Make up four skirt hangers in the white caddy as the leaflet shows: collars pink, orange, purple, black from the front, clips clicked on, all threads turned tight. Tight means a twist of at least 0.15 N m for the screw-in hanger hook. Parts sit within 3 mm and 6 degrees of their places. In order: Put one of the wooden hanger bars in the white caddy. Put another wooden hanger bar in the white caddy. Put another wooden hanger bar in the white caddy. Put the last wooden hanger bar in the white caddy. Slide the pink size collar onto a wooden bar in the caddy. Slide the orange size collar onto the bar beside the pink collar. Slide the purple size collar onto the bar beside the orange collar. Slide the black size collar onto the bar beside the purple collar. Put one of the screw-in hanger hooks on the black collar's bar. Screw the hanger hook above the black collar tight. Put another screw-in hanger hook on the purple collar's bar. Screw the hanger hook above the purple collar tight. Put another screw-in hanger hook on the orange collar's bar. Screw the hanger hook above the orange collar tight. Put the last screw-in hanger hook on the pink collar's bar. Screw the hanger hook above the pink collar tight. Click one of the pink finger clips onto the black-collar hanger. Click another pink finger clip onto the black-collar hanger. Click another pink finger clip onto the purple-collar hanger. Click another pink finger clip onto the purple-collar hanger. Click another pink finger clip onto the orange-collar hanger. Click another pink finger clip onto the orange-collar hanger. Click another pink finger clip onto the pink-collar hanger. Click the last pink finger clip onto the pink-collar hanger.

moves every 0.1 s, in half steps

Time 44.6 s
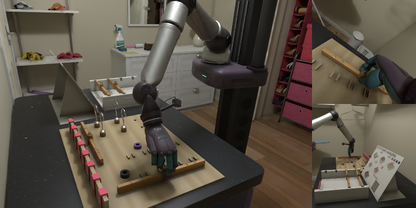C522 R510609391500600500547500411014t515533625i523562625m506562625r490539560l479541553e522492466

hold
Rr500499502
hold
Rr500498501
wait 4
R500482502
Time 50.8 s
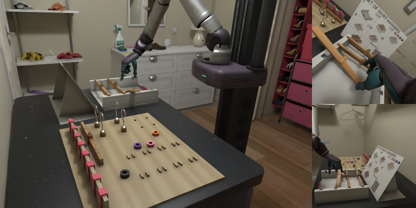C522 R465588573499600499412499453050t516504627i520596627m505542584r490536567l479540556e520465550

Rt500484496i496510497r500503498l500500502
Rm501500497r500503499l500500502
hold
R502484498502506500500t499514501i499489501l500500502
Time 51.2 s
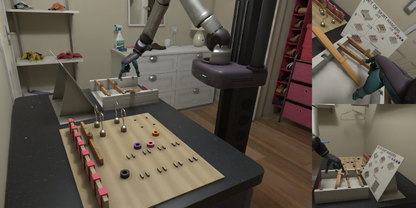C522 R465588573499600499412499453071t516488623i516606624m506544575r491540566l479539558e520465550

R502458496504516500500t499517501i499483501
R499430490508532496500t499515501i499485501
R497414480512554491500t500511500i500487500
R492414466515566489500t500513500i500487500
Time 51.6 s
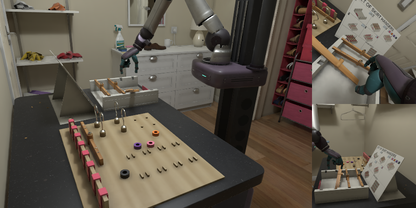C522 R464579572502600503405502468044t515506625i515587625m506543575r490540566l479539559e526458543

R490426458515572487500t500513500i500488500
R490442456513568487500t500511500i500489500e534474378
R488458459511562489500t500507500i500495500e511494369
R486470459509556489500t500501500i500496500
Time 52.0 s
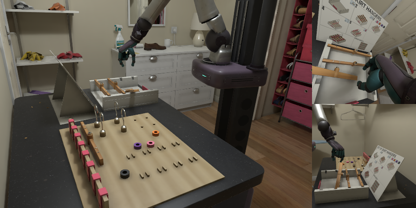C522 R463568565511599507401511508023t515520625i515573625m506543574r490540566l479539559e533451523

R486478459507552490500i500499500
R486488461505550488500t501505499i501492499m500500499r500500499l500500499
R488498463505548488500t500501500i500499500m499500500r499500500l500499500
R488510465505550488500t501508499i501493499m500500499r500500499l500500499
